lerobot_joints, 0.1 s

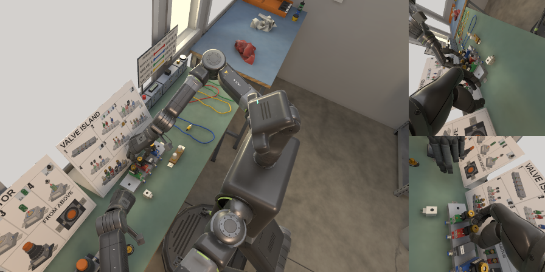R joints 103 25 -115 109 63 -40 49, 436 21 103, -1 -1 -100, 63 77 -2, 22, tips 15 29 124, 23 66 125, 7 66 125, -10 40 65, -22 39 58. L joints 95 80 -108 127 94 -36 -58, 380 236 108, 42 2 -91, 0 100 2, 29, tips 15 -25 125, 24 -69 125, 6 -69 125, -10 -40 66, -21 -39 59. Torso joints 289. Base. Camera 92 487 1065, 14 -59 -79, -89 -43 17
{"right_j1.pos": 102.7, "right_j2.pos": 24.6, "right_j3.pos": -114.7, "right_j4.pos": 109.3, "right_j5.pos": 63.5, "right_j6.pos": -39.6, "right_j7.pos": 49.4, "right_grip.pos": 23, "right_thumb_x.pos": 15.3, "right_thumb_y.pos": 28.7, "right_thumb_z.pos": 123.9, "right_index_x.pos": 23.3, "right_index_y.pos": 66.0, "right_index_z.pos": 125.4, "right_middle_x.pos": 6.5, "right_middle_y.pos": 65.5, "right_middle_z.pos": 125.1, "right_ring_x.pos": -10.1, "right_ring_y.pos": 40.1, "right_ring_z.pos": 65.5, "right_little_x.pos": -21.7, "right_little_y.pos": 39.0, "right_little_z.pos": 58.4, "left_j1.pos": 95.0, "left_j2.pos": 79.7, "left_j3.pos": -108.5, "left_j4.pos": 127.0, "left_j5.pos": 94.1, "left_j6.pos": -35.6, "left_j7.pos": -58.4, "left_grip.pos": 30, "left_thumb_x.pos": 15.3, "left_thumb_y.pos": -25.1, "left_thumb_z.pos": 124.5, "left_index_x.pos": 23.5, "left_index_y.pos": -68.9, "left_index_z.pos": 125.3, "left_middle_x.pos": 5.9, "left_middle_y.pos": -68.5, "left_middle_z.pos": 124.8, "left_ring_x.pos": -10.3, "left_ring_y.pos": -39.9, "left_ring_z.pos": 65.7, "left_little_x.pos": -21.4, "left_little_y.pos": -39.2, "left_little_z.pos": 59.3, "t1.pos": 289.1, "forward.pos": 0.0, "left.pos": 0.0, "turn_left.pos": 0.0}

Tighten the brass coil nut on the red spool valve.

{"right_j1.pos": 103.8, "right_j2.pos": 25.1, "right_j3.pos": -116.8, "right_j4.pos": 104.2, "right_j5.pos": 85.2, "right_j6.pos": -30.5, "right_j7.pos": 15.3, "right_grip.pos": 23, "right_thumb_x.pos": 15.1, "right_thumb_y.pos": 28.6, "right_thumb_z.pos": 123.9, "right_index_x.pos": 23.3, "right_index_y.pos": 65.9, "right_index_z.pos": 125.5, "right_middle_x.pos": 6.5, "right_middle_y.pos": 65.1, "right_middle_z.pos": 125.0, "right_ring_x.pos": -10.2, "right_ring_y.pos": 40.6, "right_ring_z.pos": 65.0, "right_little_x.pos": -21.6, "right_little_y.pos": 39.0, "right_little_z.pos": 59.8, "left_j1.pos": 95.0, "left_j2.pos": 79.7, "left_j3.pos": -108.5, "left_j4.pos": 127.0, "left_j5.pos": 94.0, "left_j6.pos": -35.6, "left_j7.pos": -58.2, "left_grip.pos": 30, "left_thumb_x.pos": 15.4, "left_thumb_y.pos": -24.7, "left_thumb_z.pos": 124.3, "left_index_x.pos": 23.5, "left_index_y.pos": -68.7, "left_index_z.pos": 125.2, "left_middle_x.pos": 5.9, "left_middle_y.pos": -67.9, "left_middle_z.pos": 124.8, "left_ring_x.pos": -10.3, "left_ring_y.pos": -39.9, "left_ring_z.pos": 65.2, "left_little_x.pos": -21.2, "left_little_y.pos": -39.2, "left_little_z.pos": 58.7, "t1.pos": 289.2, "forward.pos": -0.1, "left.pos": 0.1, "turn_left.pos": 0.0}
